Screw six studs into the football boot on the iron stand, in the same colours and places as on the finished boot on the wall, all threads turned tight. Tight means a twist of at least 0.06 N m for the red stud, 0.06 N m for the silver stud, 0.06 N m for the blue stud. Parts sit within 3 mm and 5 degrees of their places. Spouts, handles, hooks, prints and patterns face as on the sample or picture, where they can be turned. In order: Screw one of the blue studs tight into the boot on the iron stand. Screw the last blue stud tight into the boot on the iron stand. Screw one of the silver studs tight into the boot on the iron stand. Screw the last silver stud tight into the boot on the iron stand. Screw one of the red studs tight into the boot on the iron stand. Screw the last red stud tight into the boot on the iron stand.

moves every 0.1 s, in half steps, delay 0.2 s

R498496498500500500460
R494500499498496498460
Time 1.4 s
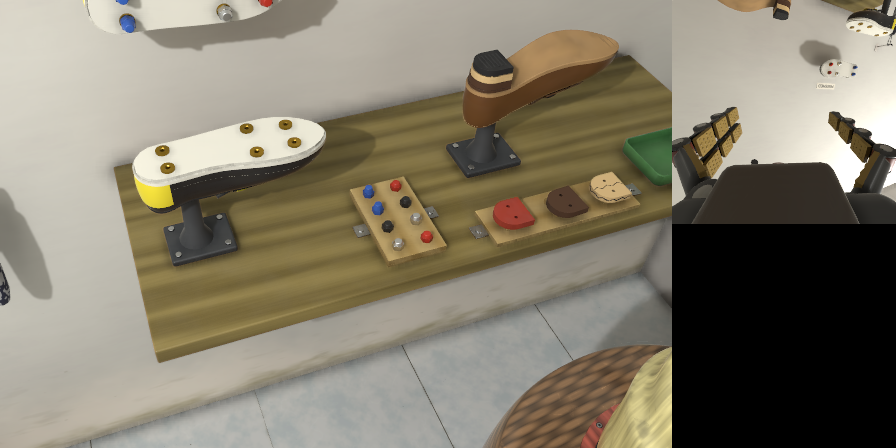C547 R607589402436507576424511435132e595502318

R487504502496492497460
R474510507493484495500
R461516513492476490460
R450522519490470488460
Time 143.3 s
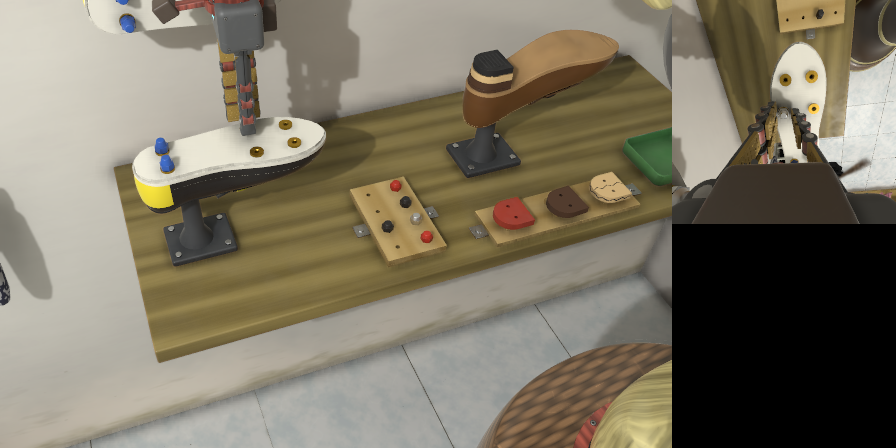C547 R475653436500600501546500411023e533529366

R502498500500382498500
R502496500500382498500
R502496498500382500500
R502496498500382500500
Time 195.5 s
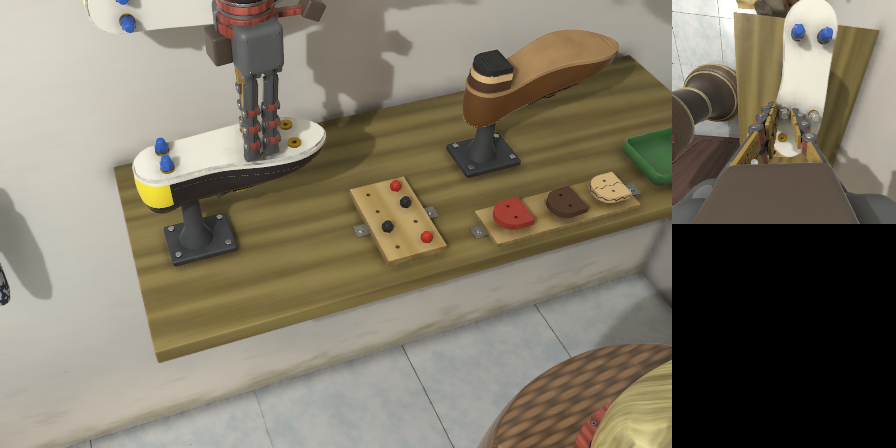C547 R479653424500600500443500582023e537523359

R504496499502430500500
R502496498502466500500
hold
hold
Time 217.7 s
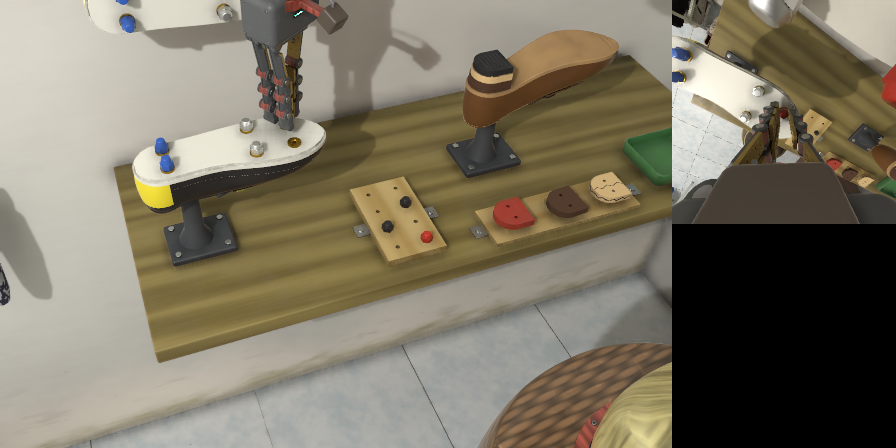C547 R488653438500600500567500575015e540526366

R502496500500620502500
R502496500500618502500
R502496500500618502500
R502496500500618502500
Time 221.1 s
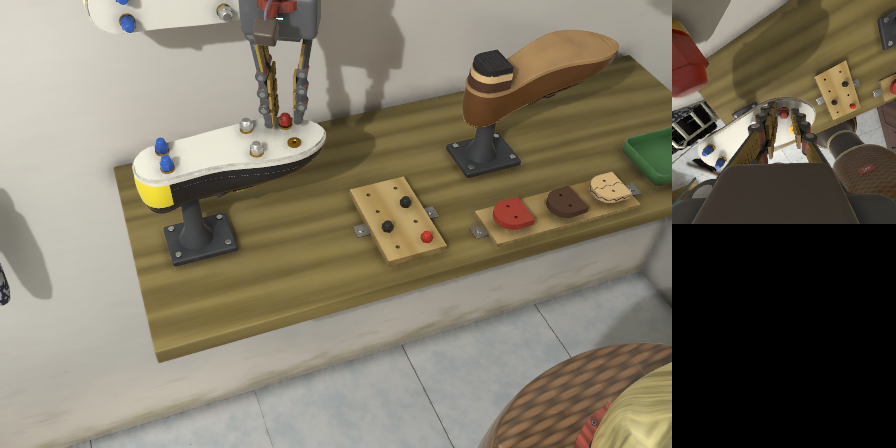C547 R488653438500600500600500501023e540526366

R504496499502382500500
R504496499502382500500
R504496499500382498500
R502496498500382498500
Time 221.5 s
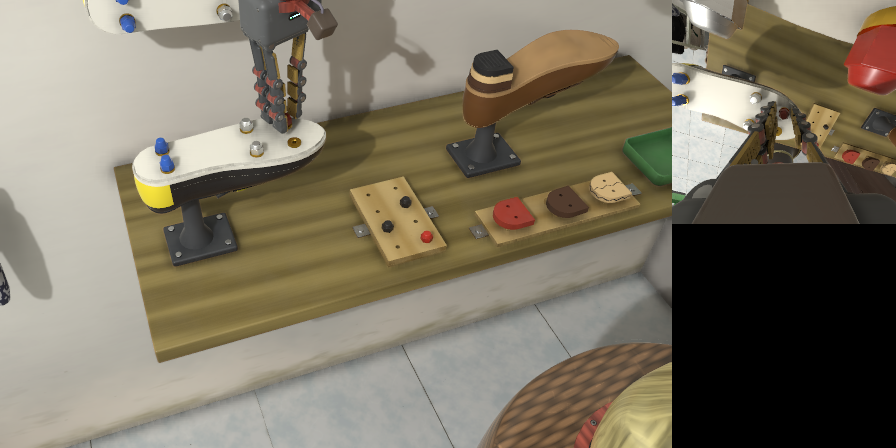C547 R488653438499600500559501581023e540526366

R500496500500382500500
R502496498502382500500
R504496499502382500500
R504496499502388500500
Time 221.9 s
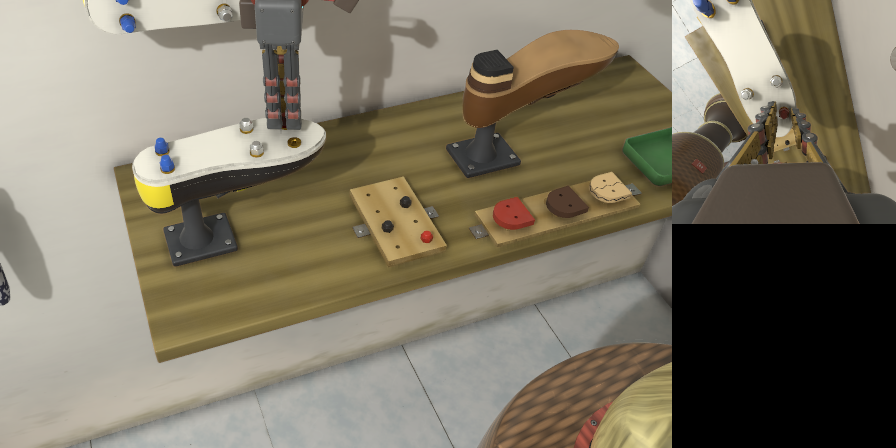C547 R488653439500600499479501598023e540526367

R502496500500406500500
R502498498500432500500
R502498498500464500500
hold
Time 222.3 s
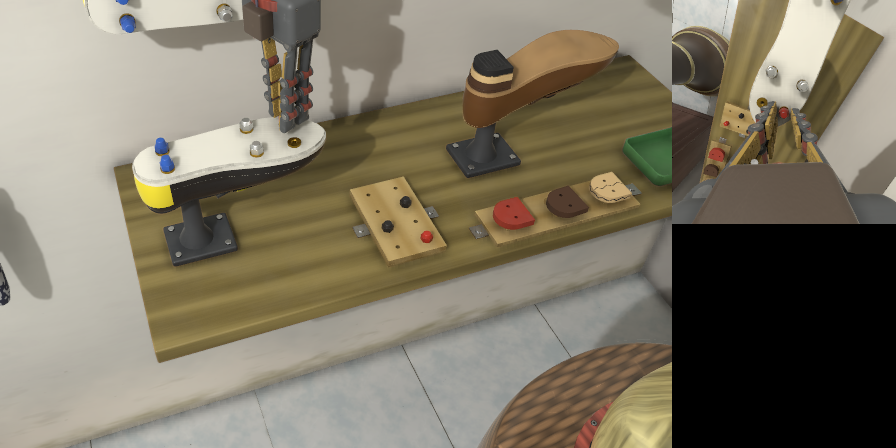C547 R488653439500600499420500560023e539526367

hold
R502496498500502500489
hold
hold
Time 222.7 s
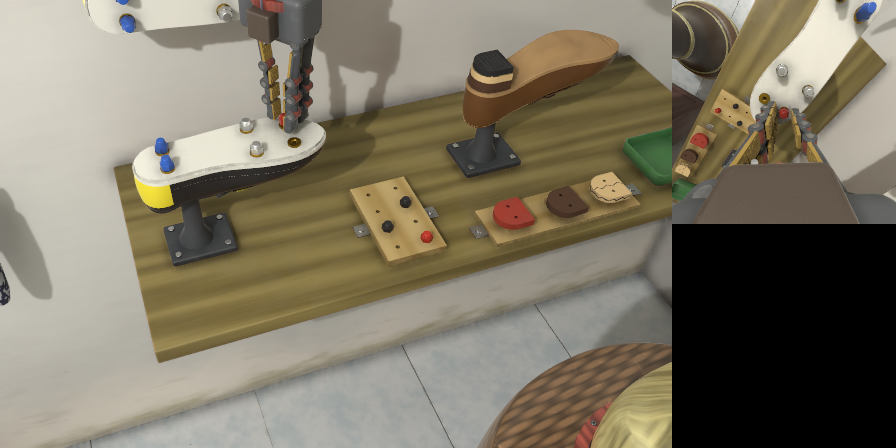C547 R488653438500600499414500551023e539526367

hold
hold
hold
hold
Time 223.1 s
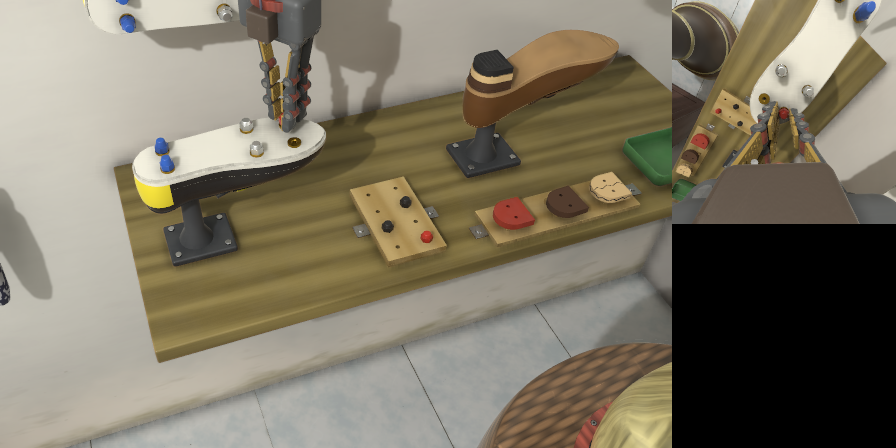C547 R488653438500600499415501552015e539526367

R502496498500500500496
R502496498500502500500
R502496498500522500500
R504496499500548502500
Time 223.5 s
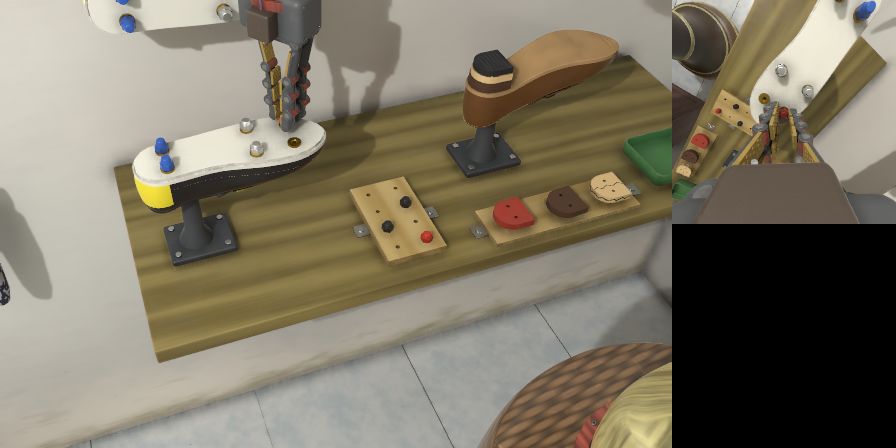C547 R488653438500600499415501552015e539526367

R504496499500580502500
R502496498500602500500
R502496498500614500500
R502496498500618500500
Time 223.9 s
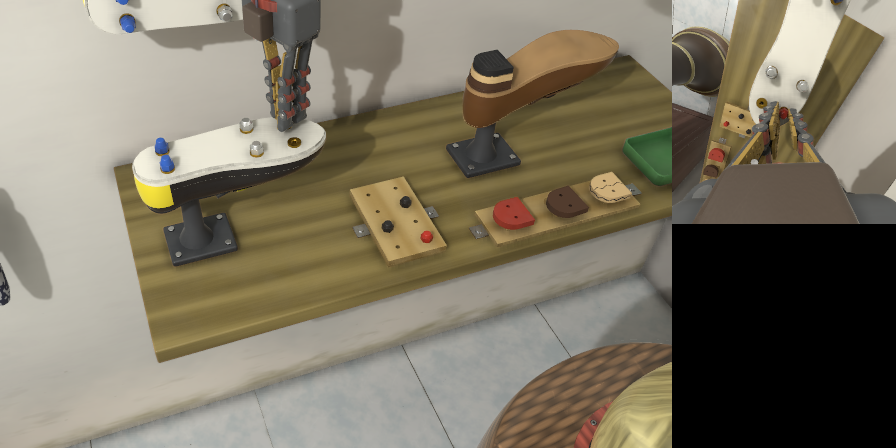C547 R488653438500600499442500582014e540526366

R502496498500618502500
R502496498498618502500
R502496498498618502500
R502496498500618502500
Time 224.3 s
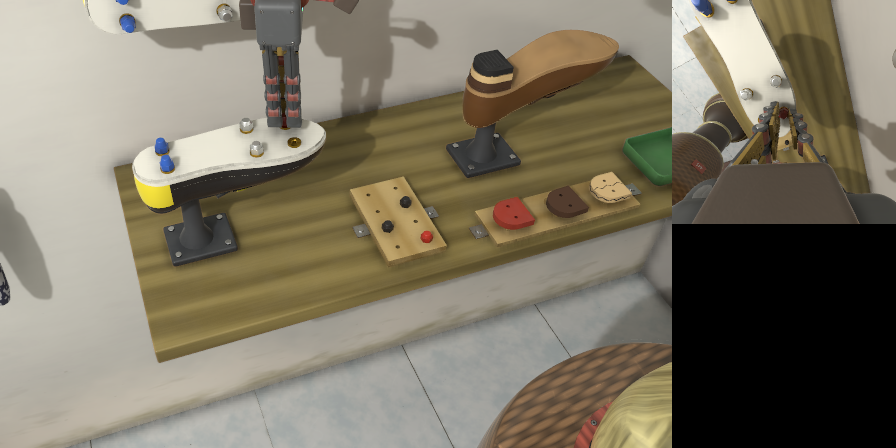C547 R488653438500600500521500598014e540526366

R502496498500618502500
R502496498500618502500
R502496498498618502500
R502496498498618502500
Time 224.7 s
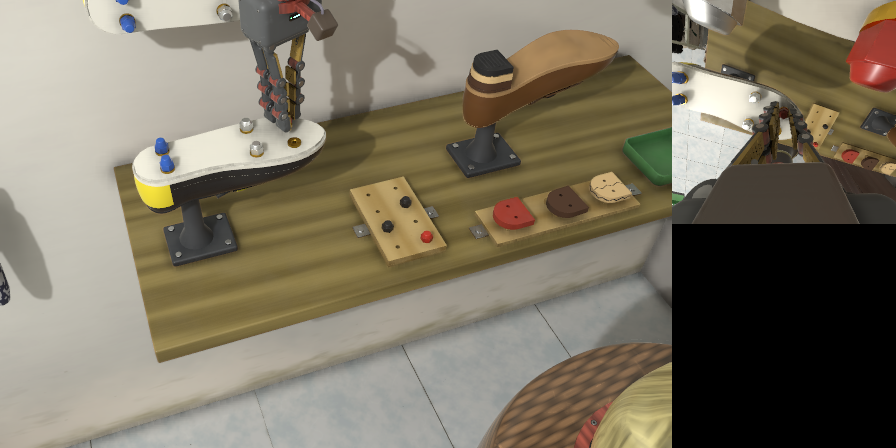C547 R488653438500600500581500559014e540526366

R502496500500620502500
R502496500500620500500
R502496500500618500500
R502496500500618502500
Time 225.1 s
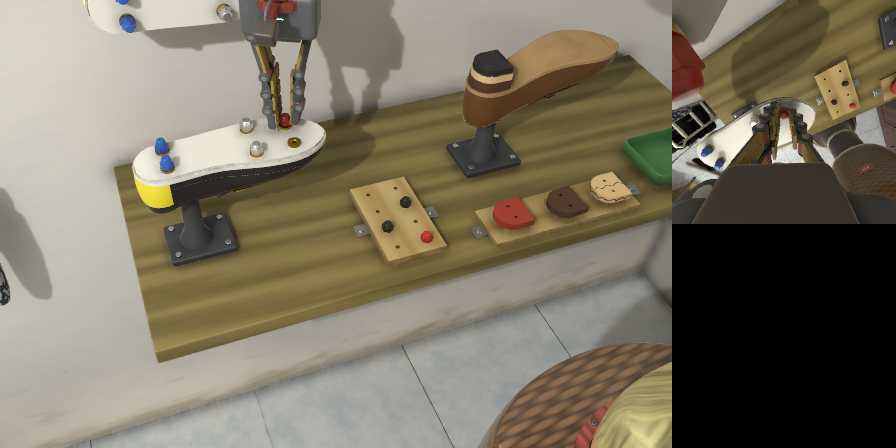C547 R488653438500600500598500480014e540526366

R502496500500618502500
R502496500500616500500
R502496500500602500500
R502496500502584500500
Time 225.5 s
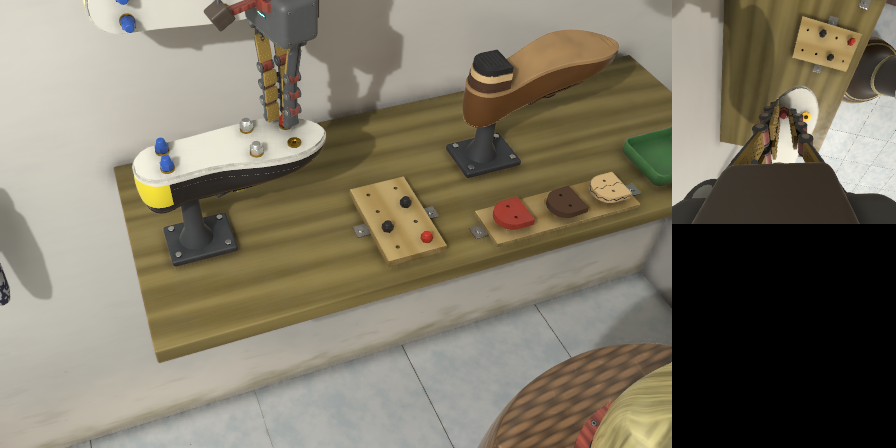C547 R488653438500600500542500409014e539526367

R504496501502552500500
hold
hold
hold
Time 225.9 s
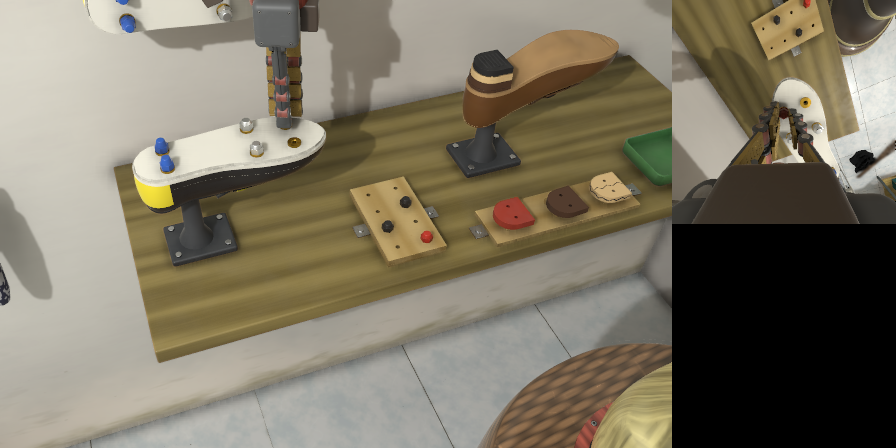C547 R488653438501600500494500400014e539526366

R504496501500500500510
R504496501500500500508
hold
hold
hold
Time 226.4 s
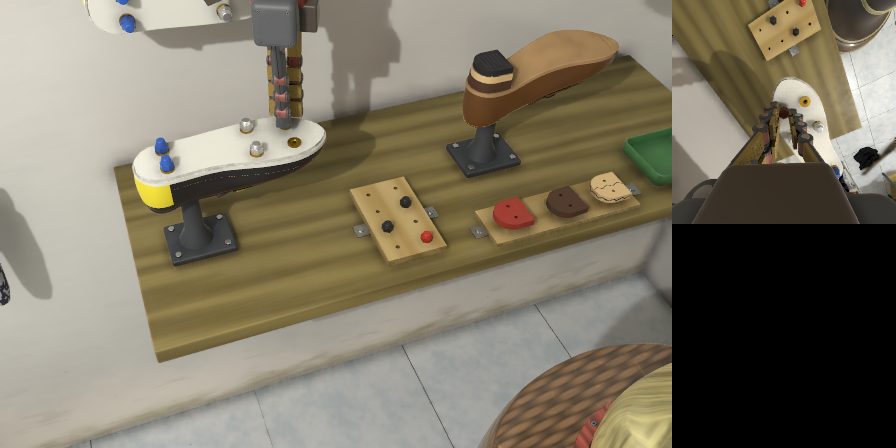C547 R488653438501600500492500400014e539526367

R503496496
R503496496500488500500
R503496496500464500500
R502496498502436500500
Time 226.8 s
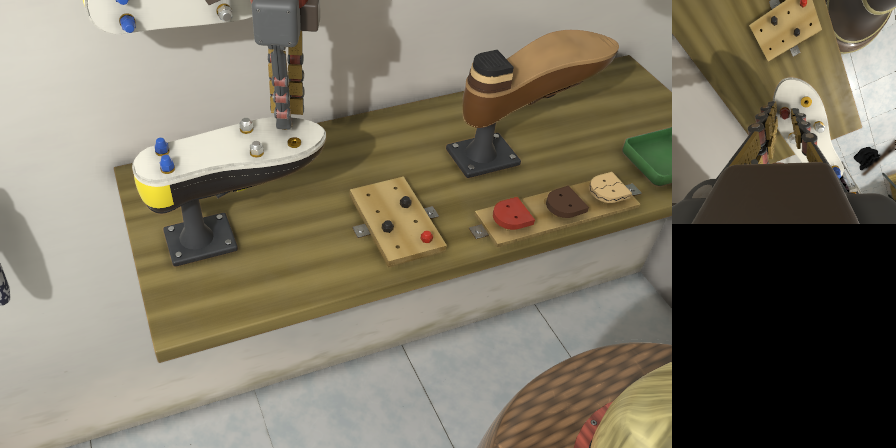C547 R488653439501600500493500400023e539526366

R502496498502408500500
R502496498500390500500
R504498499500382500500
R504498501500382500500
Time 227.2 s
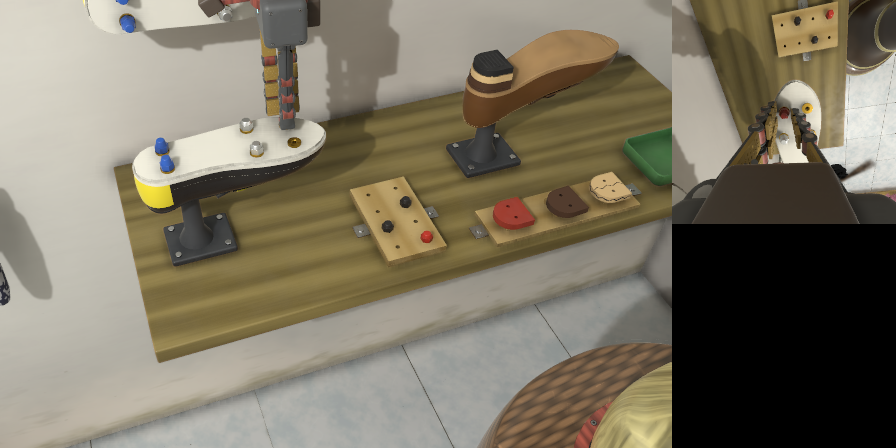C547 R488653438501600501533501405023e539526366

R502498498500382500500
R502496498500382500500
R502496498500382500500
R504496499500382500500
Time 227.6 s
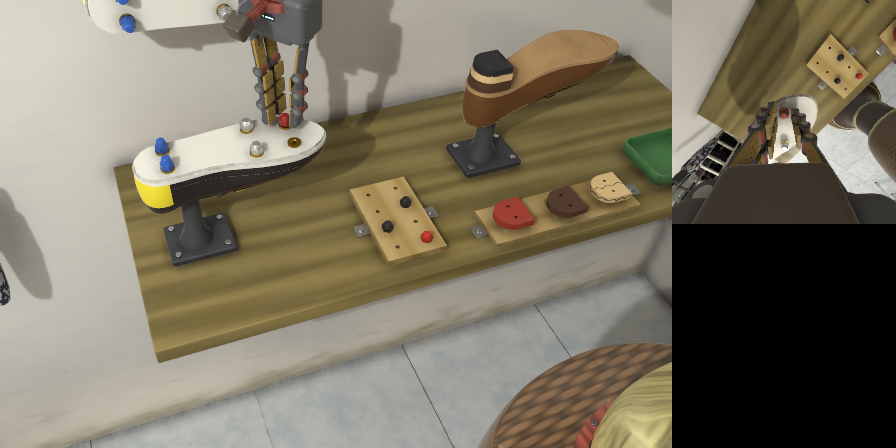C547 R488653438500600500592500460023e540526366

R504496499502382500500
R502496500502382500500
R502496500500382500500
R502498498500382500500
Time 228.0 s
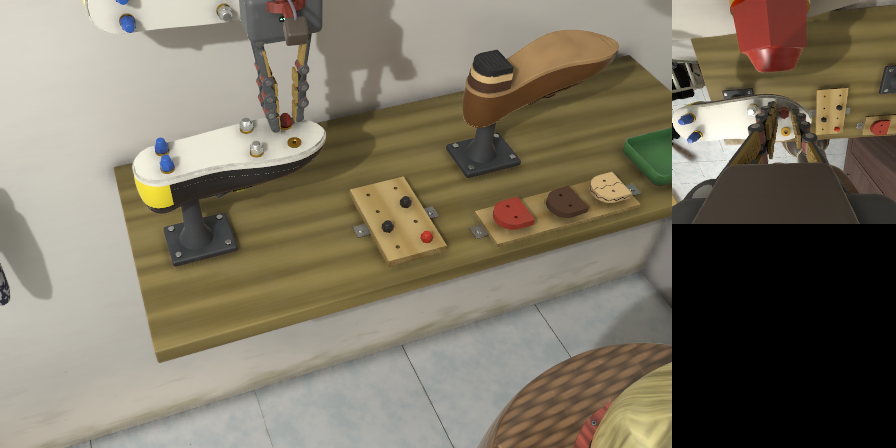C547 R488653438500600500591500541023e540526366

R504498499502382500500
R504496499502382500500
R502494498502382500500
R502496498500382498500
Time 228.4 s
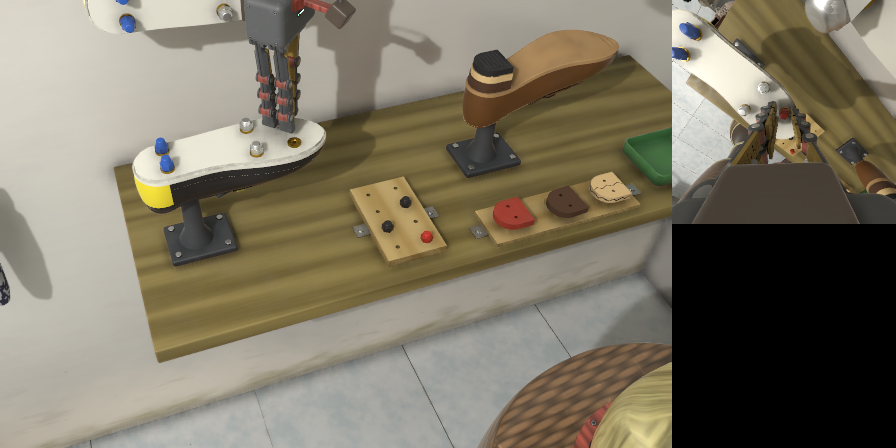C547 R488653438499600500521500598023e540526366

R502498500500382498500
R502498500500388500500
R502496498500406502500
R505496497502432500500
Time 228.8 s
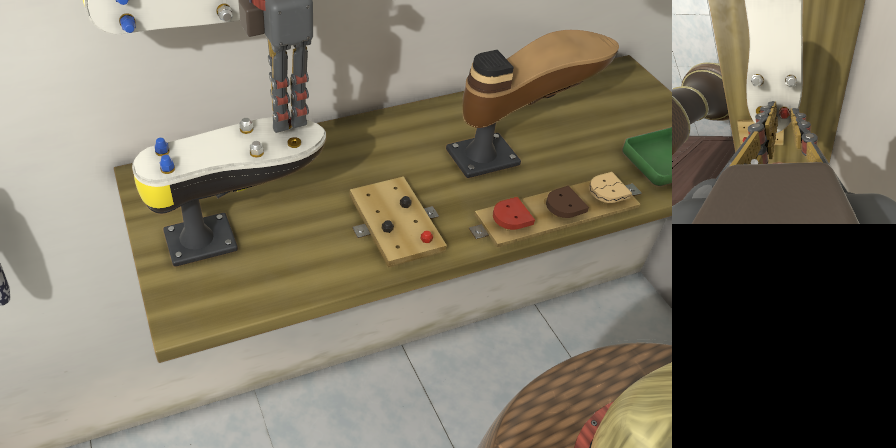C547 R488653438500600499450501587023e539526367

R504496499502466500500
R502496498
hold
R502496498500500500500
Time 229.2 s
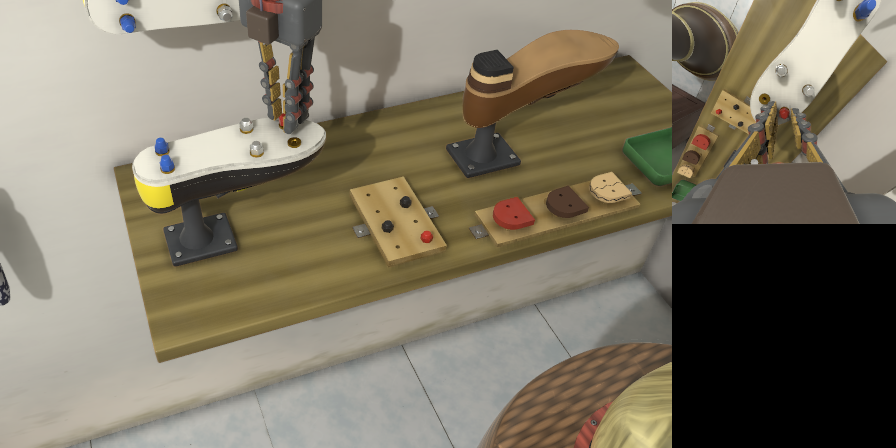C547 R488653438500600500415500552023e539526366

R502496498500500500489
hold
hold
hold
hold
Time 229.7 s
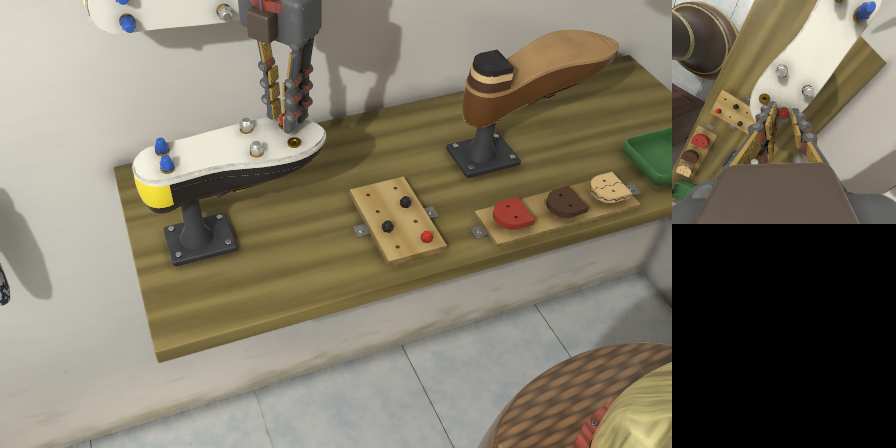C547 R488653438500600500415500552022e539526366

hold
hold
R504496499500500500496
R504496499500510500500
R502496498500534500500
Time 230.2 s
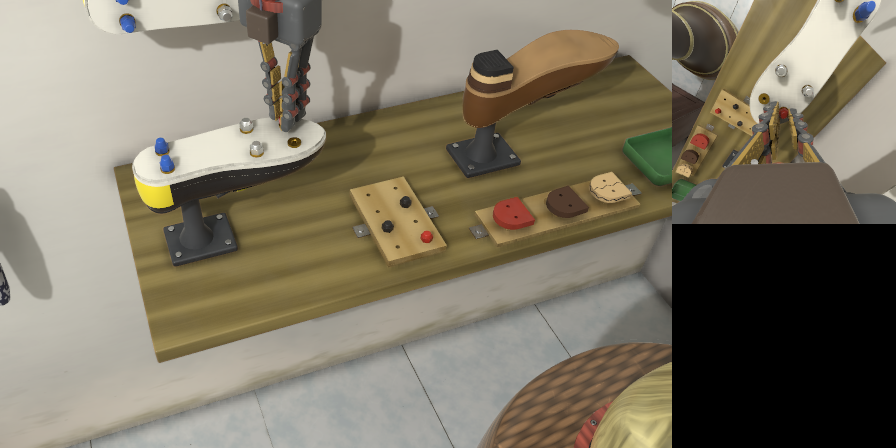C547 R488653438500600500415500552015e539526366

R502496498500564500500
R502496498500592502500
R502496498500610502500
R502496498498616502500
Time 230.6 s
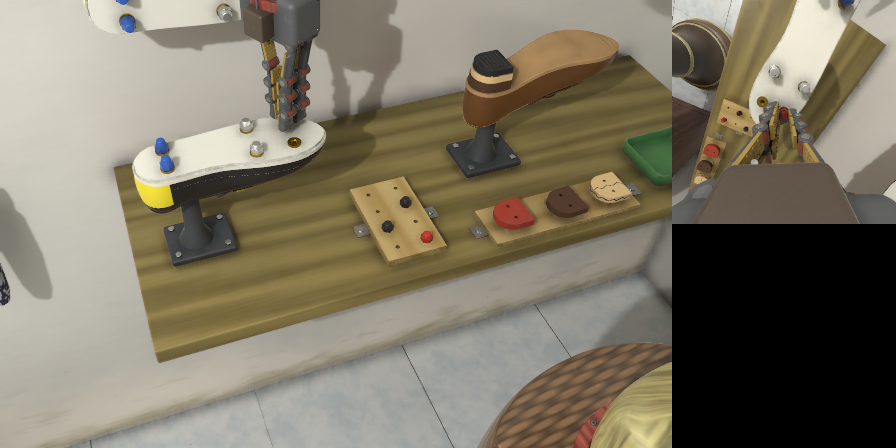C547 R488653438500600500435500576014e539526366

R502496498498618502500
R502496498498618502500
R502496498500618500500
R502496498500618500500
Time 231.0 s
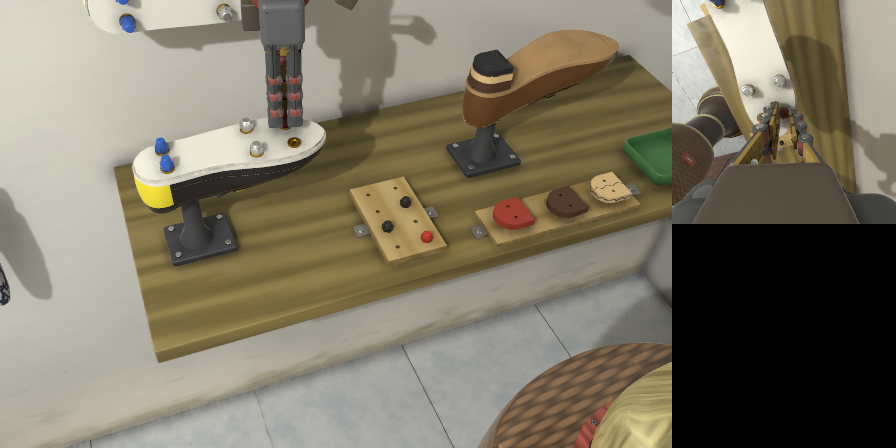C547 R488653439500600500500500600014e540526366

R502496498498618502500
R502496498498618502500
R502496498500620502500
R500496498500620502500
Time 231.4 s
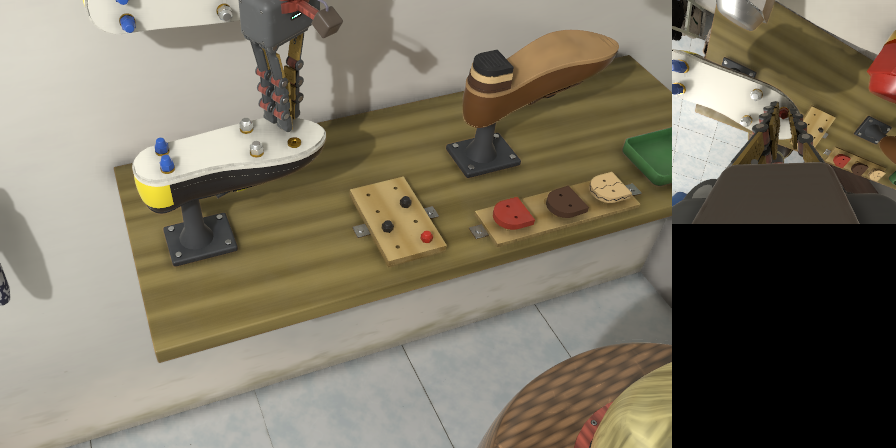C547 R488653438500600500581500559014e539526366

R500496498500618502500
R500496498500618502500
R502496498500618502500
R502496500500618502500
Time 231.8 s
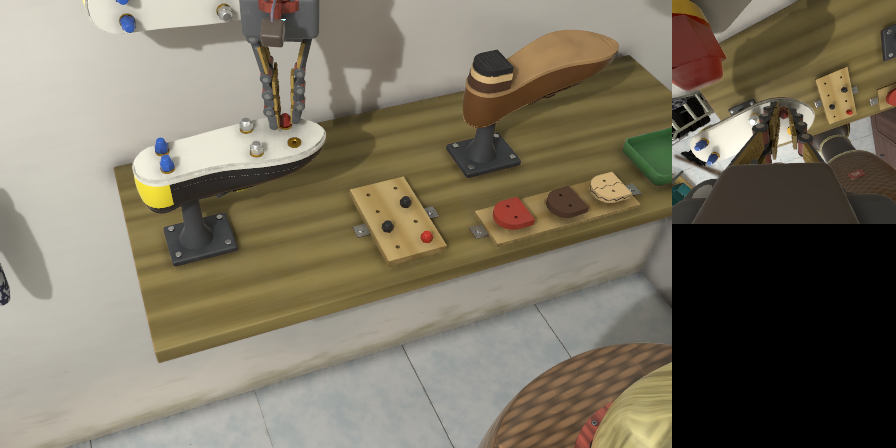C547 R488653438500600500599500490014e539526366

R502496500500618502500
R502496500500618502500
R502496500500610502500
R502496500500594500500
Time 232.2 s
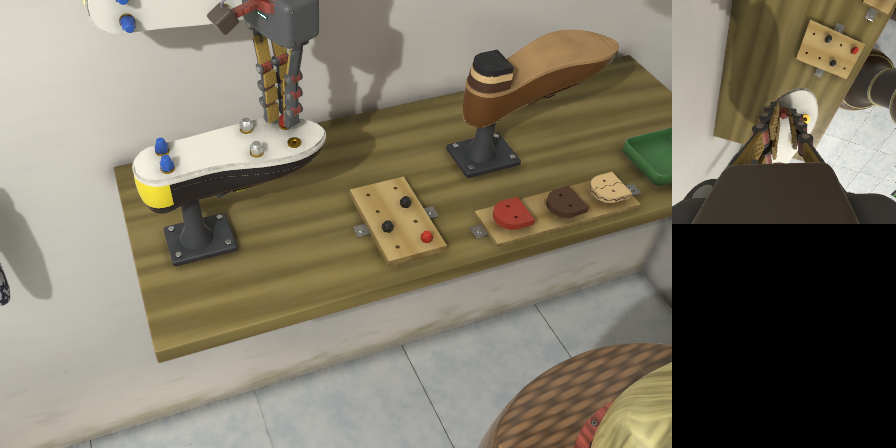C547 R488653438501600500551500414014e539526366

R502496500500568500500
R502496500500536500500
hold
hold
